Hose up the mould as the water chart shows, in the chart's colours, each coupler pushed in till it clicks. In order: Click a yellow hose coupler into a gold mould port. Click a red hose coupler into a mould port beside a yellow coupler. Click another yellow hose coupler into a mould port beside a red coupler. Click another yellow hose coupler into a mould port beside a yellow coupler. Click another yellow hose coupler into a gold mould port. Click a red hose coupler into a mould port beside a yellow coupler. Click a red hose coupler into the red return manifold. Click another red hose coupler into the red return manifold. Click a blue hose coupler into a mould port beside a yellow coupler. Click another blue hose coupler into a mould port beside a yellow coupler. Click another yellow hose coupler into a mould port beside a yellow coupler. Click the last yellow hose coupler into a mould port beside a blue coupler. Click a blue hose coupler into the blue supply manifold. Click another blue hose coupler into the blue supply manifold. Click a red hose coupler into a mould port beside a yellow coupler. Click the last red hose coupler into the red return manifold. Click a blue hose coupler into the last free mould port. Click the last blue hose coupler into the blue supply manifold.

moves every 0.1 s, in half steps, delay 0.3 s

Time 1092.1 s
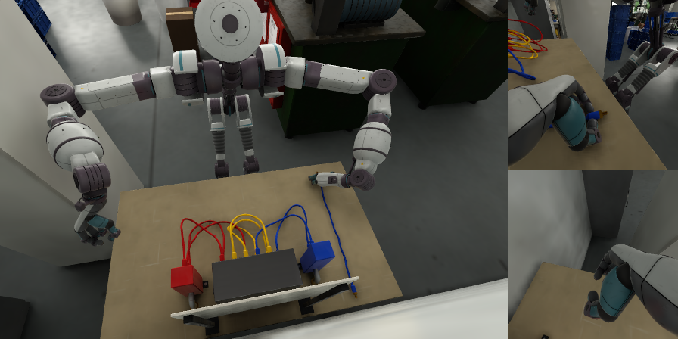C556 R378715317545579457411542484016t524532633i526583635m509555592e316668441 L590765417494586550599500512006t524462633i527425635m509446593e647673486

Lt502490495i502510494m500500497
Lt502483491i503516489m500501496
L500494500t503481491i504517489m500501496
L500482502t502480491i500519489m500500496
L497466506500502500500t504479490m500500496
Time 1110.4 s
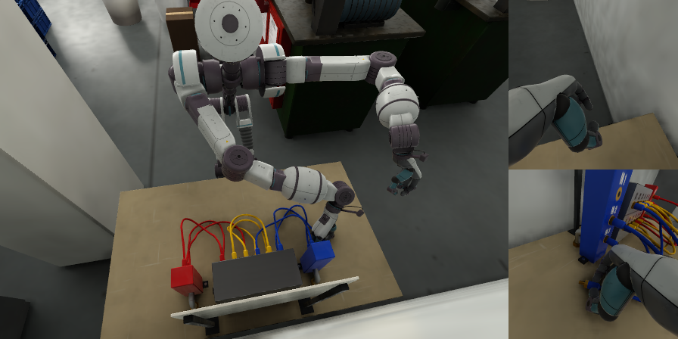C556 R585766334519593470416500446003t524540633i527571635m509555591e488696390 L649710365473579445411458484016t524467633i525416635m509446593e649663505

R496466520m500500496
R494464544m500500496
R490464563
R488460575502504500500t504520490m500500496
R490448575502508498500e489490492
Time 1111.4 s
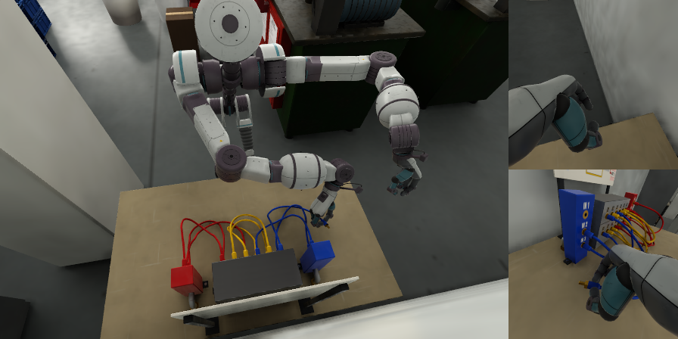C556 R582749352520593469414502450001t523541633i527570635m509554579e483689386 L648710365473579445411458484016t524467633i525416635m509446593e649663505

R491428494505516497500e501430504
R464454497505518497500e481456490
R438468496505524495500e457466478
R416478492505528493500e435460469
R407478484505532493500e426456470
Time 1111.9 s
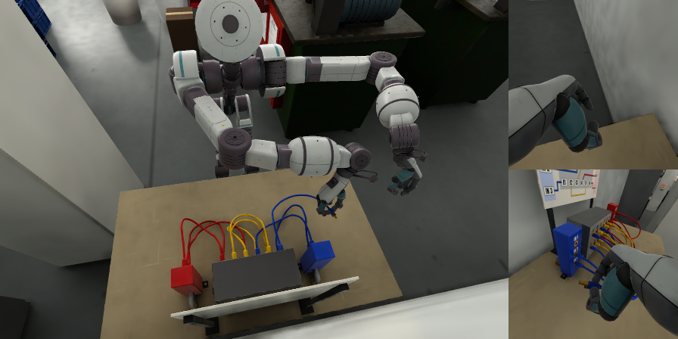C556 R583725353518593469407505462002t524541633i527570635m509556579e487667387 L649710365473579445411458484016t524467633i525416635m509446593e649663505

R420494471505528495500e440484474
R445510459505522497500e461504482
R475526450502512498500
R496528448
R505524454500502500500
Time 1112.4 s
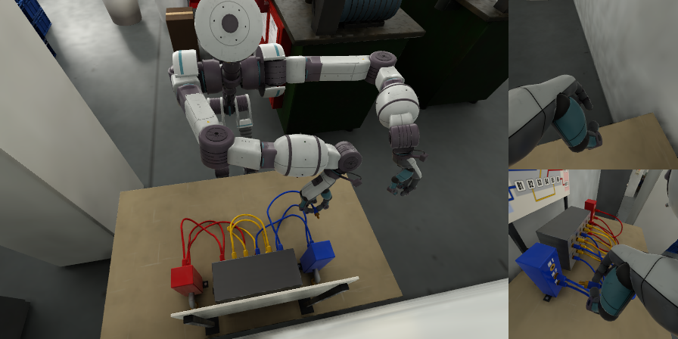C556 R565718351516593468402512485002t523541633i527570635m509556579e472658380 L648710365473579445411458484016t524467633i525416635m509446593e649663505

R505516464
R504508478500500500500
R502502488
hold
hold
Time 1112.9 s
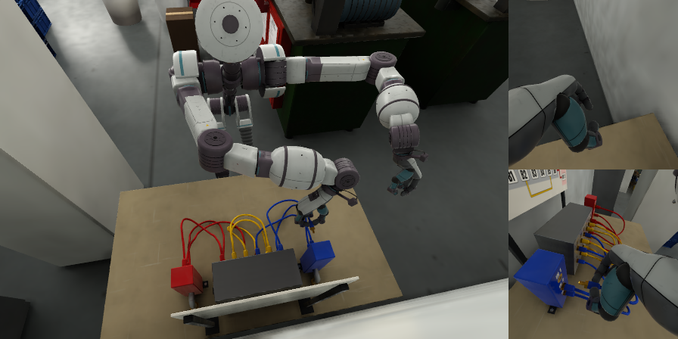C556 R561724338515594469401514493002t524541633i527570635m509556579e472662380 L649710365473579445411458484016t524467633i525416635m509446593e649663505

hold
R504500480492498499500
R507500463488498498500
R507500461490498500500
R506500471
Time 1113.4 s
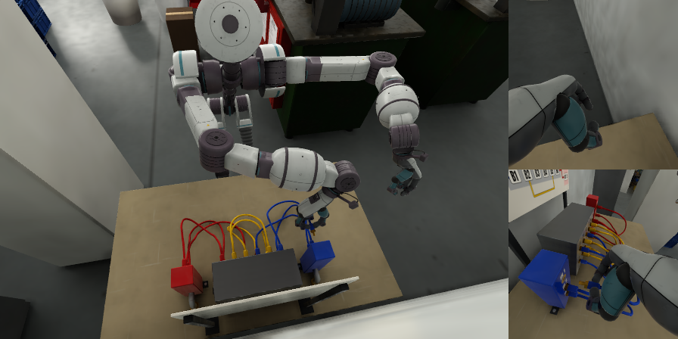C556 R561724336515594468401514493002t523541633i527570635m509556579e472662380 L649710365473579445411458484016t524467633i525416635m509446593e649663505

R506500481498500500500
R502500488t505520490
R499502494
R499504496
R499506496
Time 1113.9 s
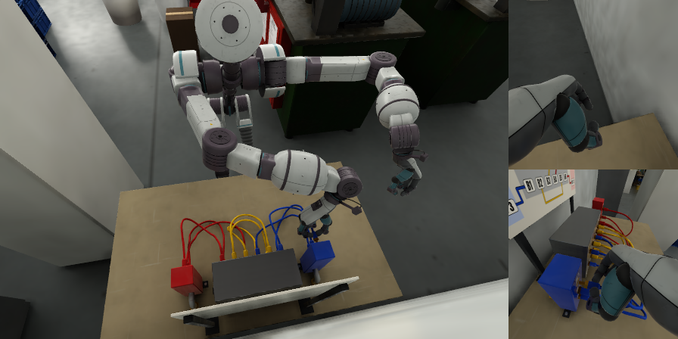C556 R563724328516592464401514491002t524541633i527570635m509556579e475662381 L649710365473579445411458484016t524467633i525416635m509446593e649663505

R499506496
R499502494
R501500492
R503498494
R501498494
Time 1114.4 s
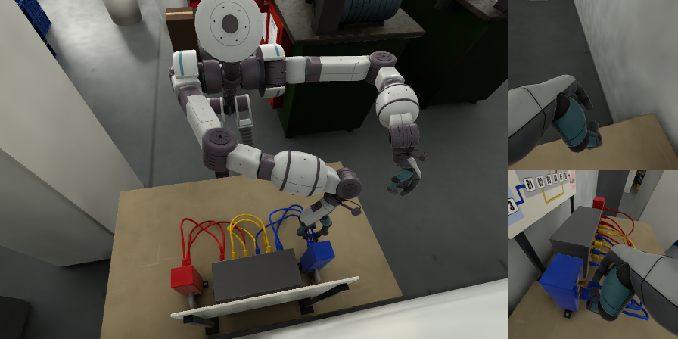C556 R563725327516592463401514491002t524541633i527570635m509556579e475662381 L649710365473579445411458484016t524467633i525416635m509446593e649663505

R501498494
hold
Ri504483491
hold
hold
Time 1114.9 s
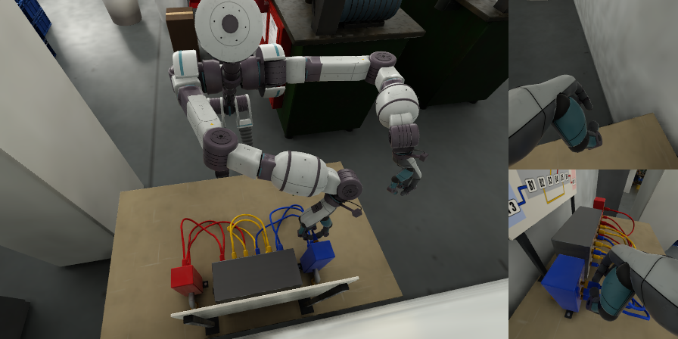C556 R563725326516592463401514491002t524541633i527570635m509556579e475662381 L648710365473579445411458484016t524467633i525416635m509446593e649663505

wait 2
R501500492
R503500486
R504500480
R504500480
R504498478
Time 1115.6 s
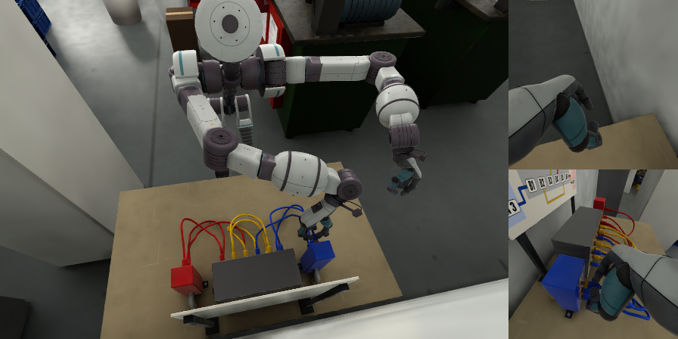C556 R563725326516592463401514491002t524541633i527570635m509556579e475662381 L648710365473579445411458484016t524467633i525416635m509446593e649663505

R506498477t503519491i504481489
R504502478
R504506480
R501510482
R500510488
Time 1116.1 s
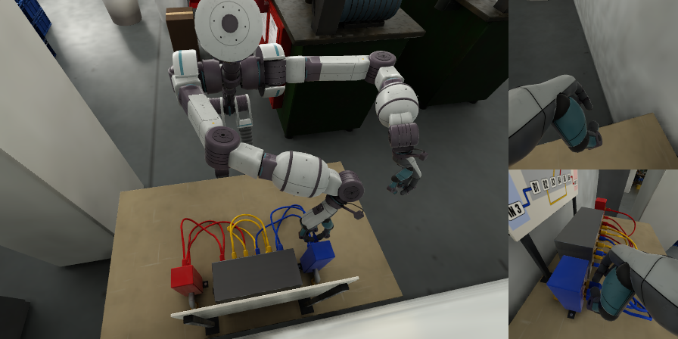C556 R564724324516592463401514491001t522542632i527571636m509556579e477662382 L648709366473579445411458484016t524467633i525416635m509446593e649663505

R498508487
hold
R501504486
R502500488
R501502492
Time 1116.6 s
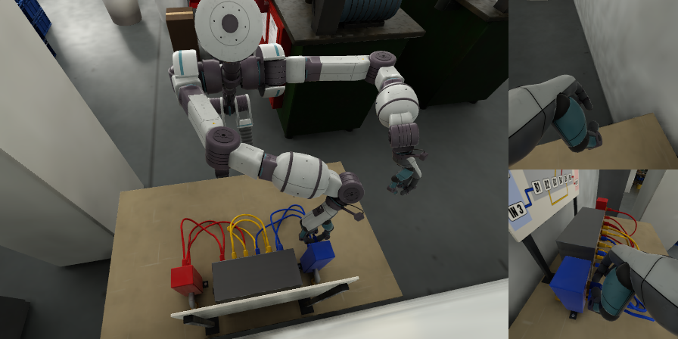C556 R564724323516591463401514491001t521542632i527571635m509556579e477663382 L648709366473579445411458484016t524467633i525416635m509446593e649663505

R500504498
R500504502
R499504506
hold
hold
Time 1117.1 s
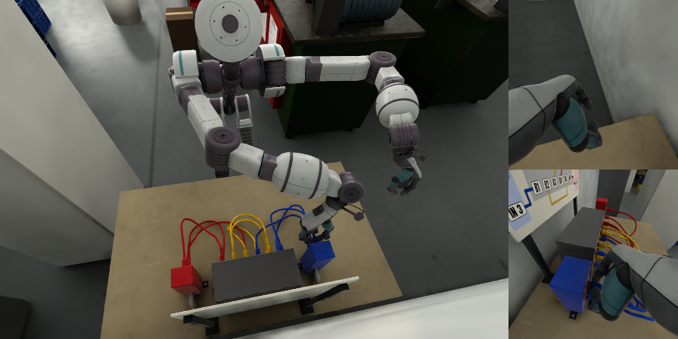C556 R564724323516591462401514491001t522542632i527571635m509556579e477662382 L648710365473579445411458484016t524467633i525416635m509446593e649663505

hold
hold
R500500500500500500500
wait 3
R500500500
hold
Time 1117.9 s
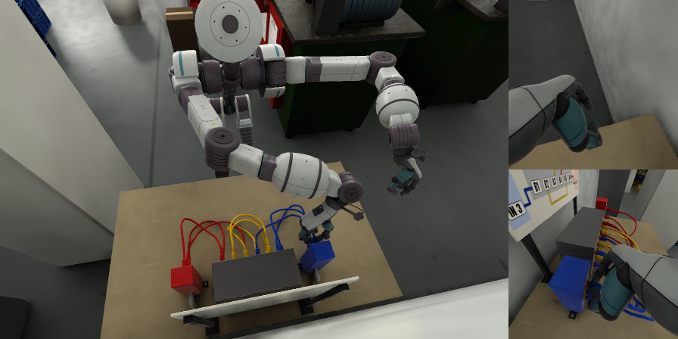C556 R564724323516591463401514491002t522542633i527571635m509556579e477662382 L649710365473579445411458484016t524467633i525416635m509446593e649663505

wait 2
Rt503514493i503486492
Rt501504498i501496498
Rt500499500i499500500
hold
Rt500499500i499501500
hold
Rt500497500i499503500
Rt501493500i498509499m500499505
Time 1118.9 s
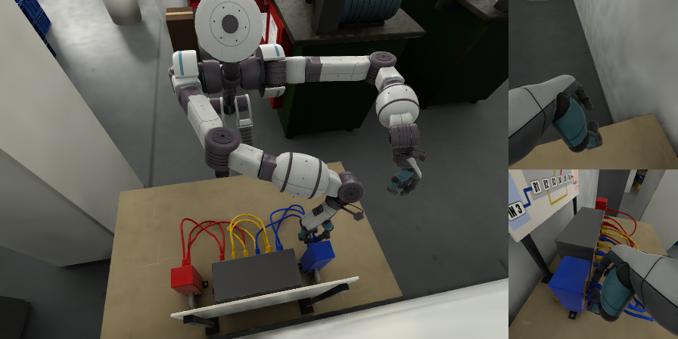C556 R564724323516591463401514491004t522540633i528572636m509556579e477662382 L648710365473579445411458484016t524467633i525416635m509446593e649663505

Rt502490500i498513498m500500507
Rt502494500i499508499m500500507
Rt501499500m499500507
Rm499499506
Rm500499505
Rt500501500m500499503
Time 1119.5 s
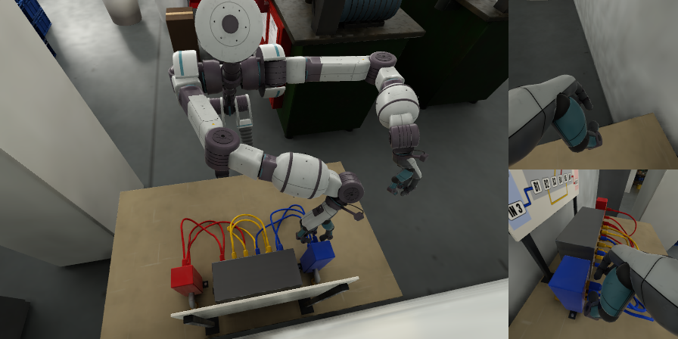C556 R564724323516591463401514491019t524531633i526584634m509556585e477662382 L649710365473579445411458484016t524467633i525416635m509446593e649663505

hold
Rm500500501
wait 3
R499494504
R496488511
R494474521
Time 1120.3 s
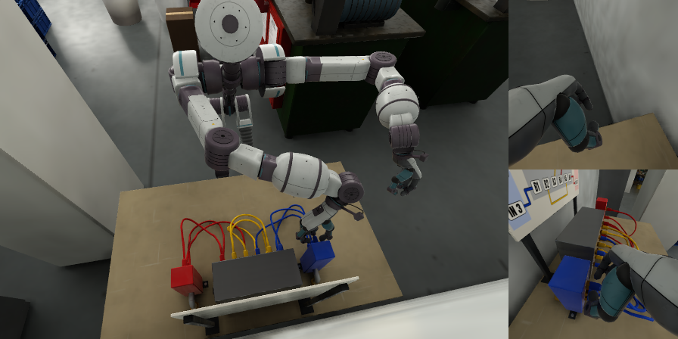C556 R564724323516591463401514491016t524533633i526584635m508554593e477662382 L649710365473579445411458484016t524467633i525416635m509446593e649663505

R489462528
R476454538
R457456543
R430464536500500498500 L500500500
R404474524501500496500e392440478
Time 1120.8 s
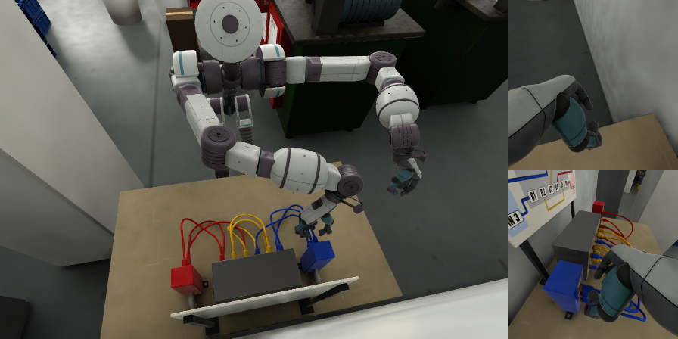C556 R562718328516591463401514491016t524533633i526584635m508554593e474659381 L649710365473579445411458484016t524467633i525416635m509446593e649663505

R381488506501500494500e378402489
R367494493501500494500e368400497
R360500488501500494500e360440496
R358500487501500494500e351490490
R358504485501498494500e347514493
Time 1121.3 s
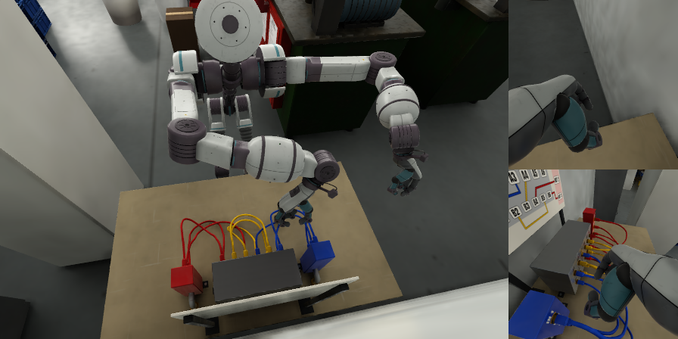C556 R540712334520590461402517490016t524533633i526584635m508554593e452645376 L649710365473579445411458484016t524467633i525416635m509446593e649663505

R359504483501498494500e349512504
R361502484501500494500e352502517
R362500488499500494500
R362502488499500494500
R362500488499500494500
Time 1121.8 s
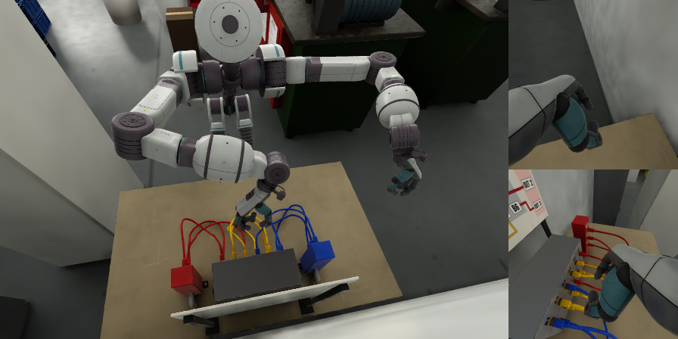C556 R504712330526588461403523489016t524533633i526584635m508554593e413640375 L649710365473579445411458484016t524467633i525416635m509446593e649664505

R362500486499500496500e366514550
R362502486499500496500e371512559
R362502486499500494500e373514568
R362500486499500494500
R362500488499500494500
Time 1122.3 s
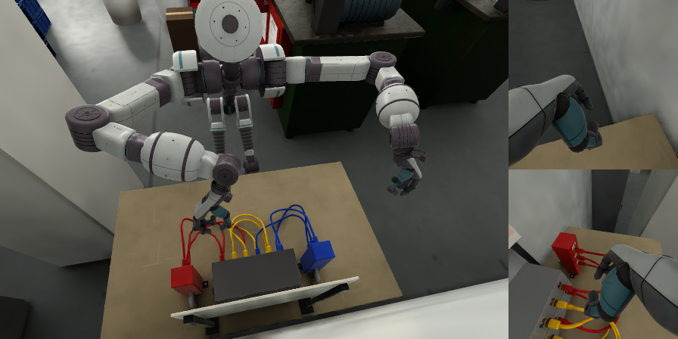C556 R469712327531586459405528488016t524533633i526584635m508554593e377643385 L649710365473579445411458484016t524467633i525416635m509446593e649663505

R362502488497500493500
R362502486497498493500e395534590
R362502486497498493500e407530592
R362504486499500494500e415536592
R362508488499500494500e426542590
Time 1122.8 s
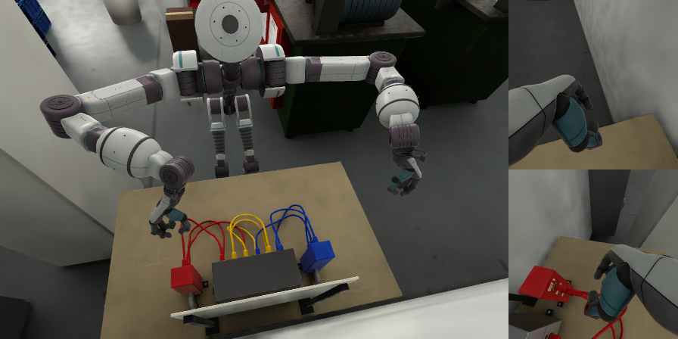C556 R434712323537583459407534487016t524533633i526584635m508554593e345650404 L649710365473579445411458484016t524467633i525416635m509446593e649664505

R362508486497500493500e431538593
R366508487497500495500
R378506489497500495500
R398508491499500496500
R428506492499500496500
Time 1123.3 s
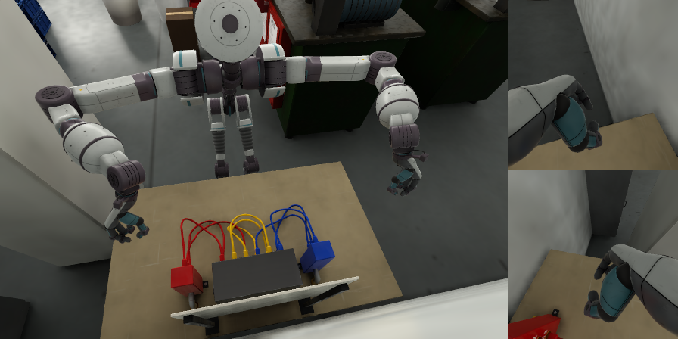C556 R399713319542580458409540485016t524533633i526584635m508554593e324659427 L649710365473579445411458484016t524467633i525416635m509446593e649663505

R456504496
R480502498
R492500499
hold
hold
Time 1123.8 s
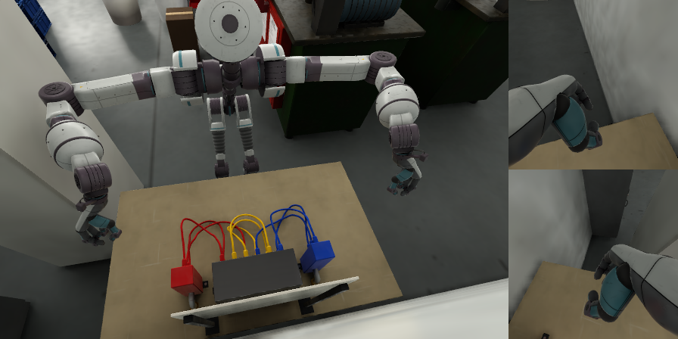C556 R379715318545579458411543484016t524533633i526584635m508554593e316665441 L648710365473579445411458484016t524467633i525416635m509446593e649663505

hold
hold
hold
hold
hold
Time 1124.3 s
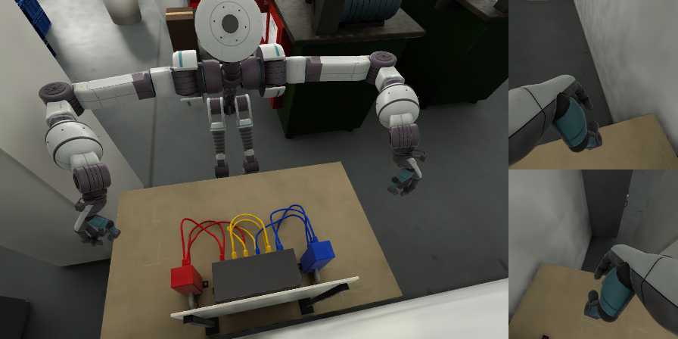C556 R378715317545579457411542484016t524533633i526584635m508554593e316665441 L649710365473579445411458484016t524467633i525416635m509446593e649663505

hold
hold
hold
hold
hold
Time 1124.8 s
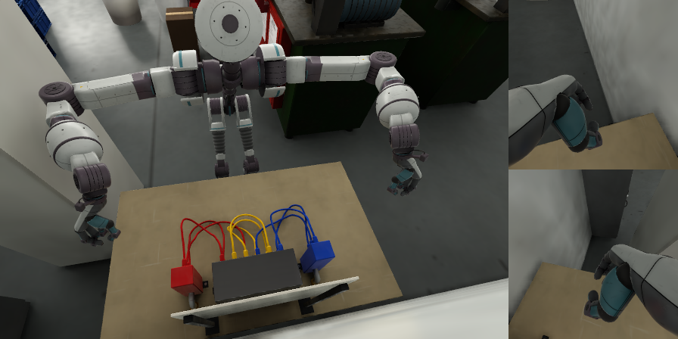C556 R378715317545579457411542484016t524533633i526584635m508554593e316665441 L649710365473579445411458484016t524467633i525416635m509446593e649663505

done
